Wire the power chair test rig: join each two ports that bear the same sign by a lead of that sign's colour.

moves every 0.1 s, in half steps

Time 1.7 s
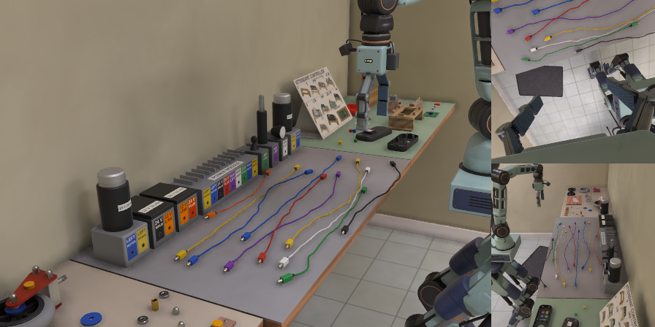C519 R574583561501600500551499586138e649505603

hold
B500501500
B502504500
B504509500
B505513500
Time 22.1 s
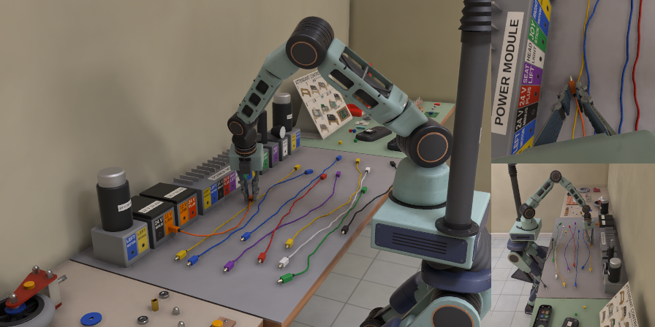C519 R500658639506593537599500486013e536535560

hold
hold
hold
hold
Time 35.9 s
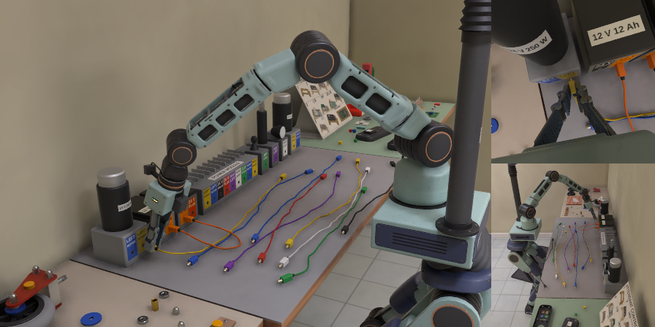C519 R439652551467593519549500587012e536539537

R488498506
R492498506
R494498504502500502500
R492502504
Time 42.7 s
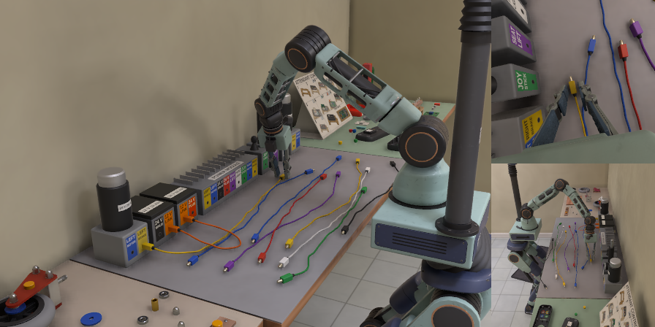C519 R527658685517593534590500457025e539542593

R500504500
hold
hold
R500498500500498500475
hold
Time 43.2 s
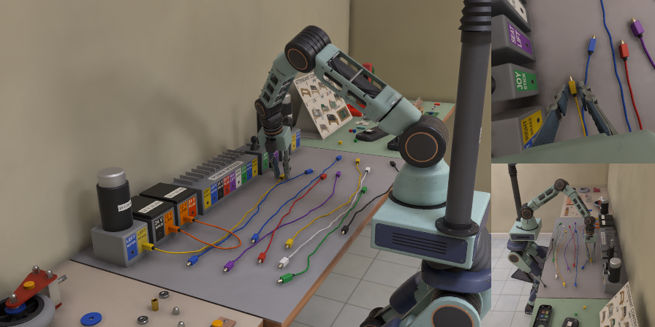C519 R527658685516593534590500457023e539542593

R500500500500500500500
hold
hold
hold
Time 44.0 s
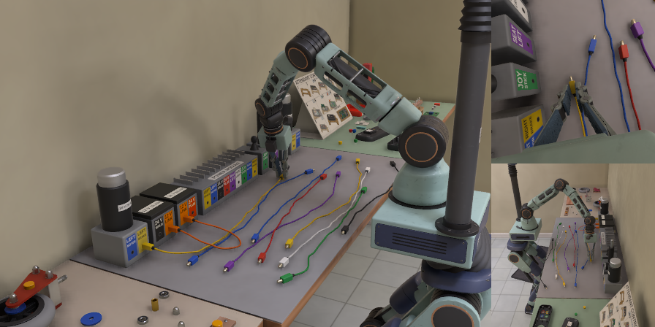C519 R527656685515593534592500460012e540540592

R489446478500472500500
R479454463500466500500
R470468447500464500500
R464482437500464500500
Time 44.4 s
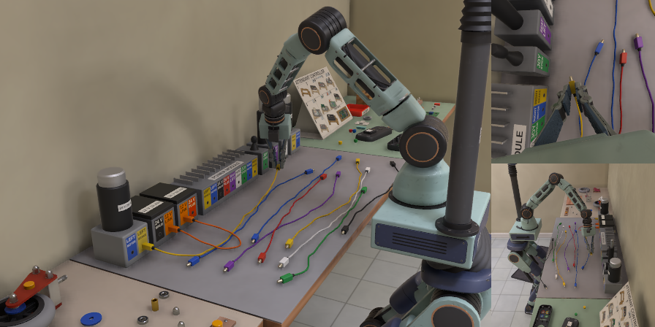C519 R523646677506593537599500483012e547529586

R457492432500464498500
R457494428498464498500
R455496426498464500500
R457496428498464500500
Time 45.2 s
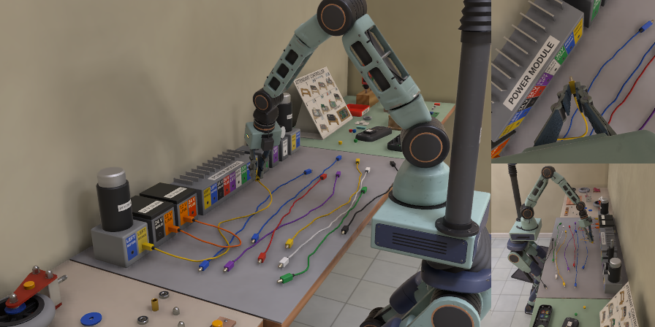C519 R504644646486593535593500537012e556519573

R457498428498464500500
R455496428500464500500
R457496430500464500500
R457496430498464500500
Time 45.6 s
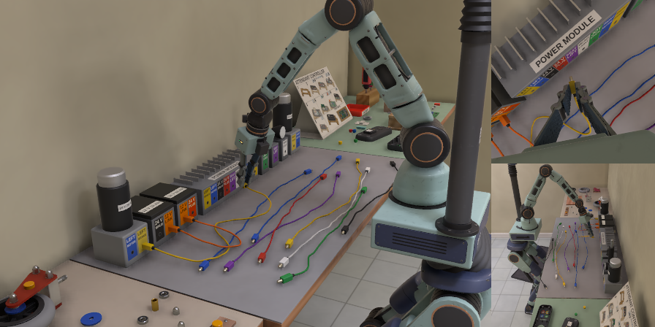C519 R495643630478593530579499561012e560516570

R455500432498464502500
R455504436500464502500
R454516446500466500500
R452528460498468500500
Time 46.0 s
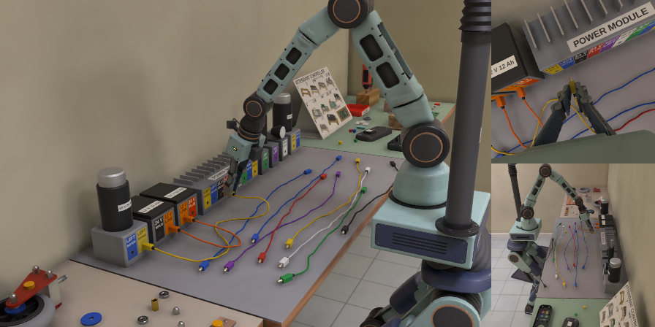C519 R485644616470593523560499580012e560516571

R461536483498476500500
R476536499500486502500
R486522503500494502500
hold
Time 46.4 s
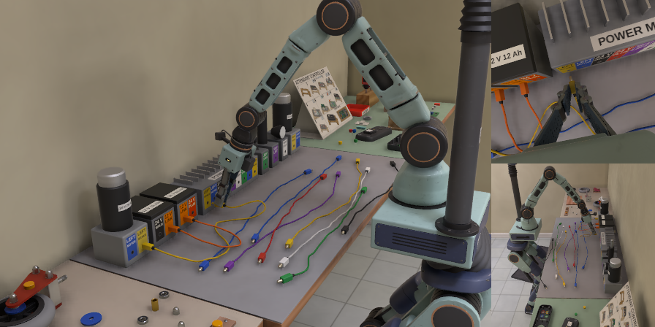C519 R479651614467593518549500587012e555520576

R502500502500500500500
hold
R500500500
hold
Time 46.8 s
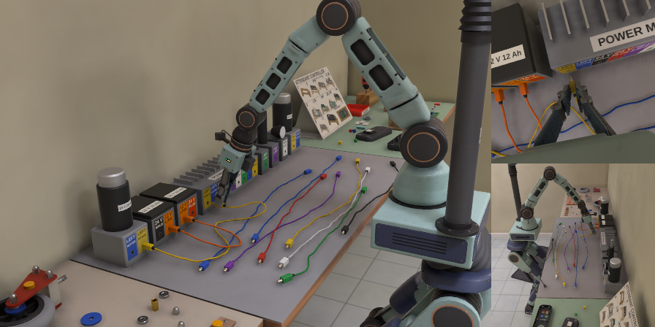C519 R479651614467593518549500587012e555520576

R498500500
R492500502
R484500505
R482500507
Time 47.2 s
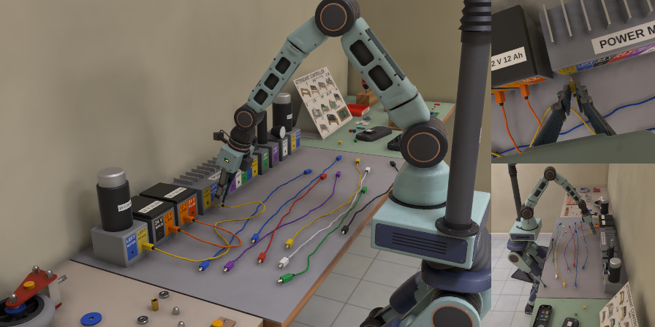C519 R477651615468593518549500587012e554521576

R484500509
R488500508
R490500506
R492498504
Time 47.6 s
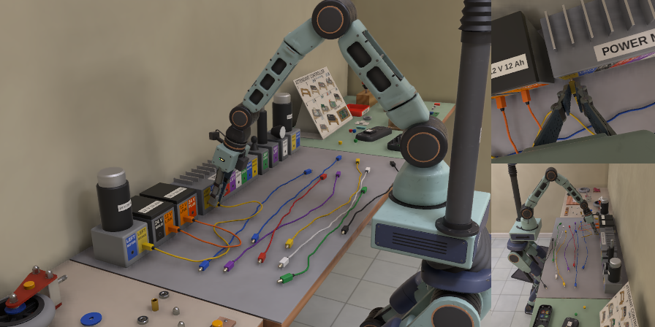C519 R475651616468593518549500587012e552523578

R492496502502500502500
R492496502
R492498504
hold
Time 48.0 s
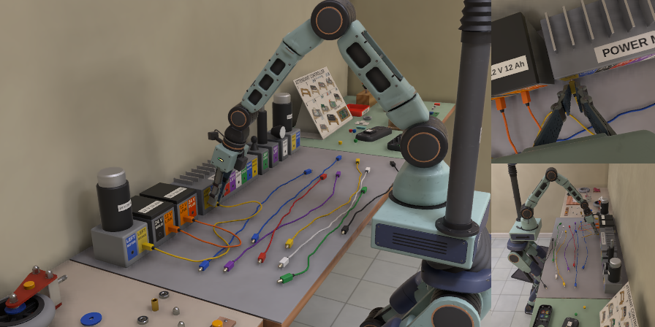C519 R474651617468593519549499587012e552523577

R494500502500500504500
hold
hold
R488500506502500502500
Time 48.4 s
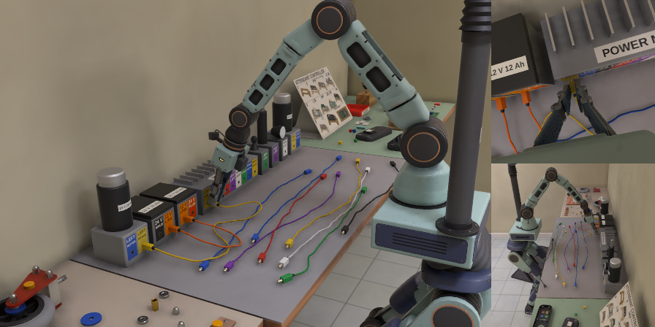C519 R474651617467593519549500587012e552523578

R482500511
R480500513502500504500
R480500511
R478500513502500506500
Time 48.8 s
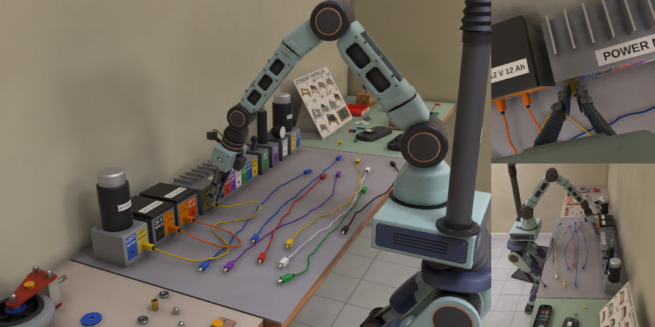C519 R473651617468593518549500587012e551524578

R476500513
hold
hold
R490500506502500504500
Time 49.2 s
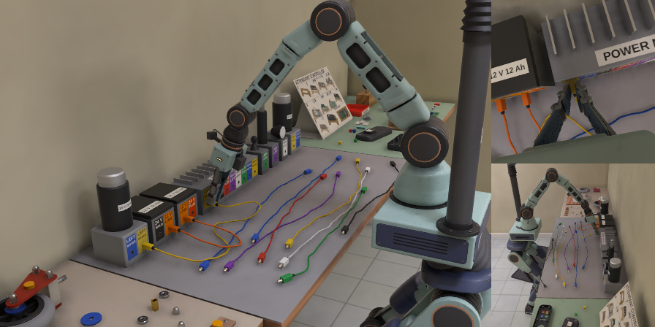C519 R473651617468593518549500587012e551524579

R502500498500500502500
R504500498
hold
R502500498
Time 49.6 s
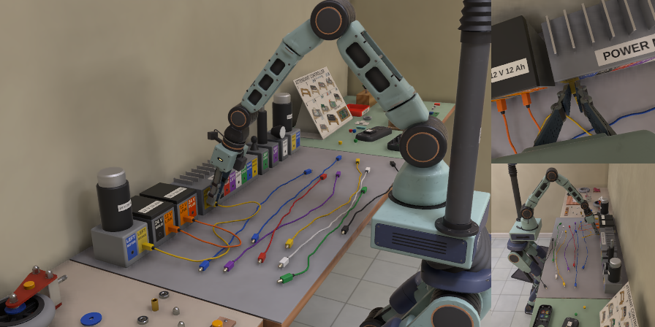C519 R473651617467593518549500587012e552523578

hold
R502500498500500498513
hold
R500500500
hold
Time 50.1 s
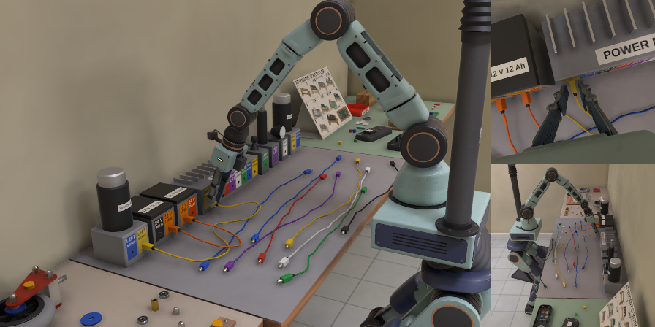C519 R473651617467593518549500587025e552523578

R500496500
R508474492500492500500
R513452481500484500500
R512448457500474500500
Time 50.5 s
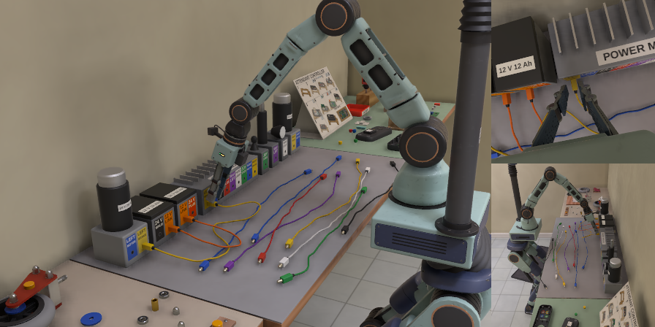C519 R475646615466593516544500590025e556520578

R505462434500468500500
R501482416500466500500
R496494406500464500500
R494502402500464500500
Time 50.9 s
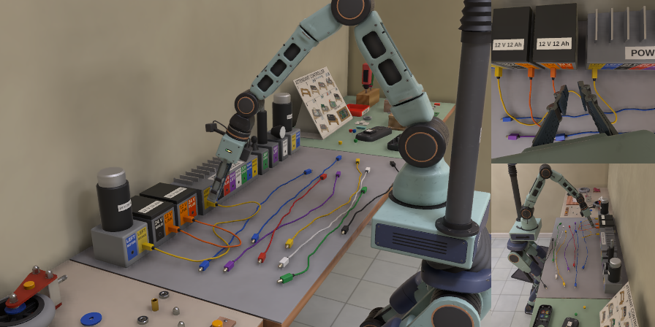C519 R475641598463593508520500598025e563516576

R494504398500464500500
R494504398498464498500
R492504400498464498500
R492504400500464500500
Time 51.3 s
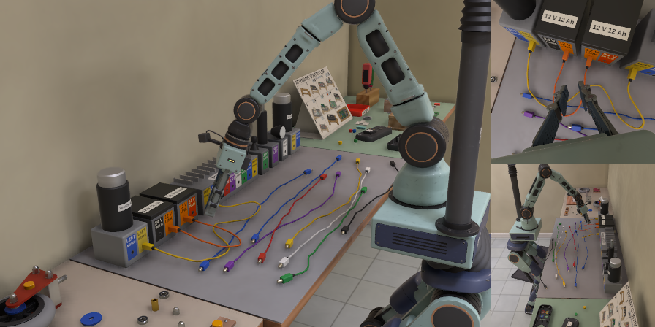C519 R474642576463593497492500600025e563515574

R492504400500464500500
R494504398498464500500
R492506400498464500500
R492504402498466500500
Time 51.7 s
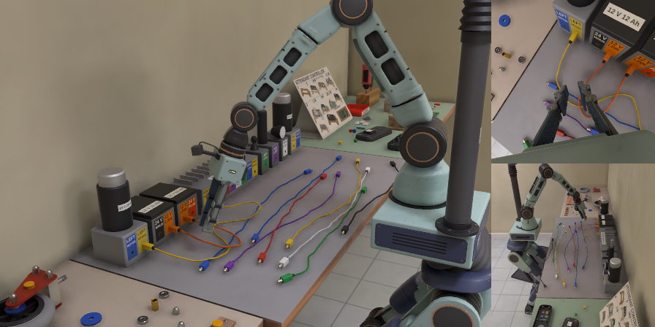C519 R472643554465593488466500594025e560517572

R492504408500468500500
R495502426500474500500
R496500444498480500500
R499502472498488500500
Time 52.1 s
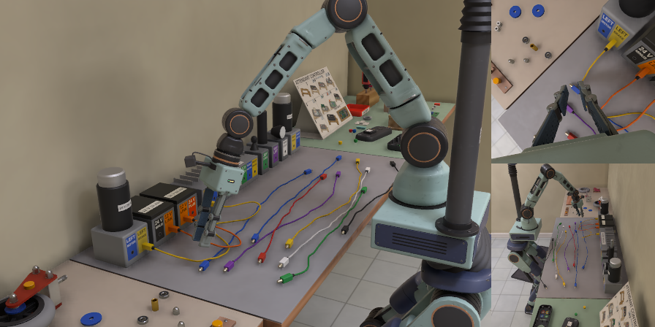C519 R471643538468593481448500585025e556519570

hold
hold
hold
R500504502500492500492
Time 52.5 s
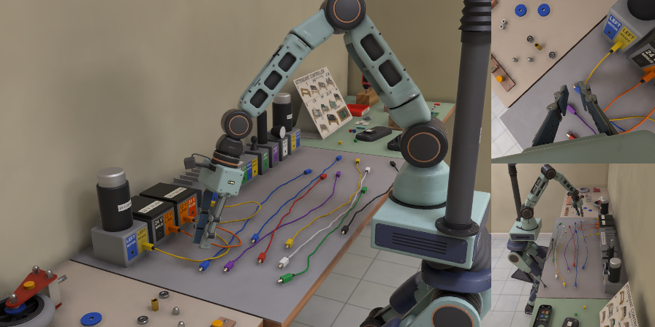C519 R471643537469593480446500584025e555519571

R500508506500482500500
R500514510500472500500
R502516510500468500500
R502516510500466500500
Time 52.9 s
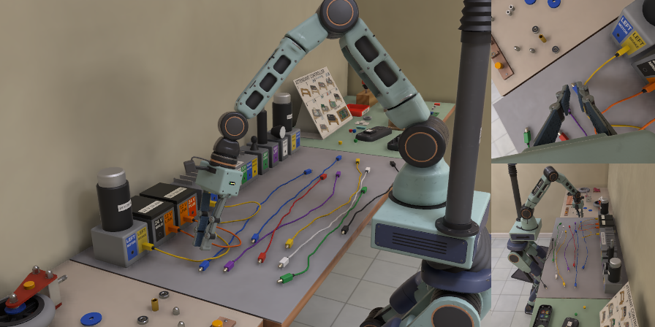C519 R472646538473593474431500573017e553523578

R500516510500464500500
R500522512500462500500
R500526512500464500500
R502530510500470500500
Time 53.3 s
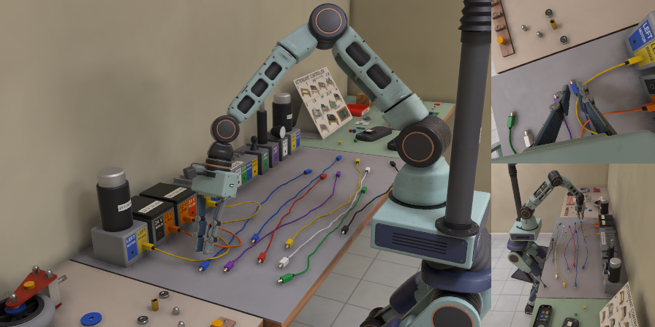C519 R472650541481593468414500551017e548530588

R500534506500476500500
R500534504500484500500
R500530502
R502518500500498500500
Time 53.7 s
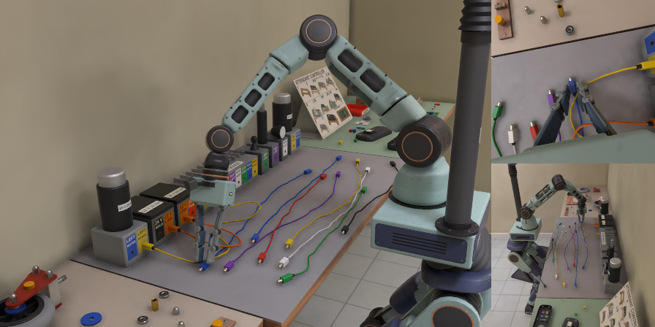C519 R472657542486593466408500539018e544536593

hold
hold
hold
R500500500500500500482
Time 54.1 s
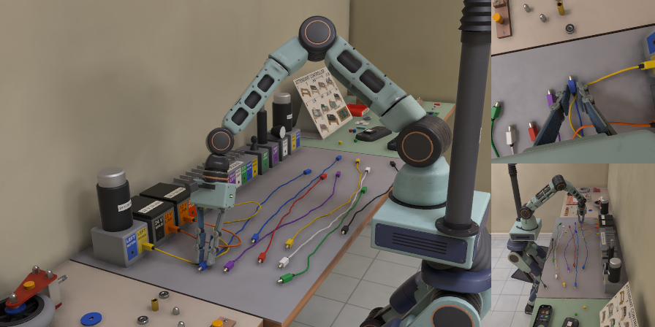C519 R472658541486593466408500539018e544536593

hold
hold
hold
hold
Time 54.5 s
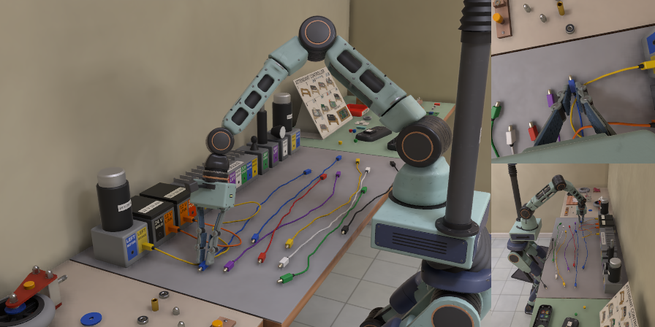C519 R472658541486593466408500539013e544536593

hold
hold
hold
R500476500500510500500
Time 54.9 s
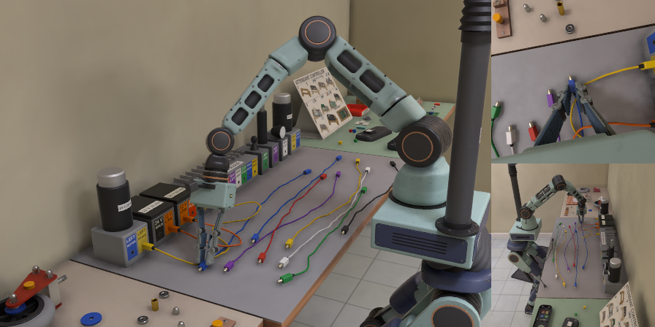C519 R472658541485593466408500540012e544536593

R498454500500522500500
R494448498500530500500
R486456497500534500500
R480470497500536500500
